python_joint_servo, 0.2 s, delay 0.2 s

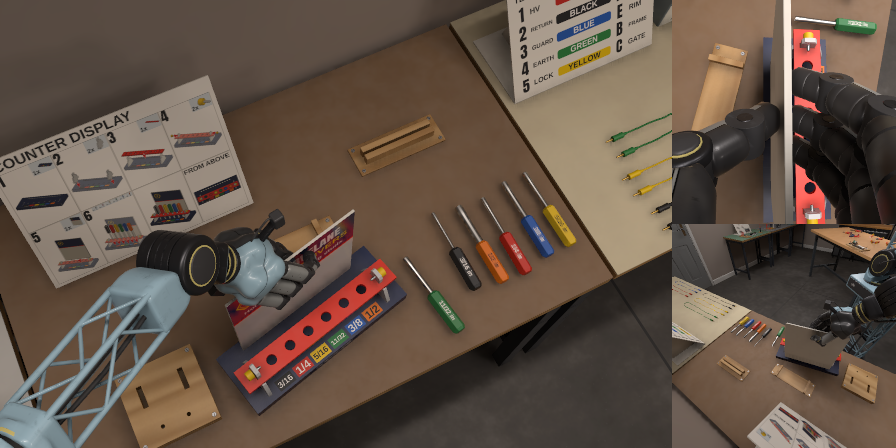R joints -97 61 -79 113 -141 -43 -49, 609 304 1069, 43 -38 -82, -59 -81 7, 1, tips 0 -14 175, 30 10 178, 0 11 178, -30 10 178. Torso joints 559. Base. Camera 207 113 2275, 38 11 -92, 30 -95 1
arm.servo_j([-1.687, 1.057, -1.383, 1.974, -2.464, -0.748, -0.856])
arm.gripper.move(0.001)
arm.move_thumb(0.000, -0.014, 0.175)
arm.move_index(0.030, 0.010, 0.178)
arm.move_middle(0.000, 0.011, 0.178)
arm.move_ring(-0.030, 0.010, 0.178)
torso.move(0.559)
base.move(0.000, 0.000, 0.000)

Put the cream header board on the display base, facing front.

arm.servo_j([-1.687, 1.058, -1.380, 1.975, -2.461, -0.747, -0.855])
arm.gripper.move(0.009)
arm.move_thumb(0.000, -0.018, 0.175)
arm.move_index(0.030, 0.015, 0.178)
arm.move_middle(0.000, 0.015, 0.178)
arm.move_ring(-0.030, 0.015, 0.179)
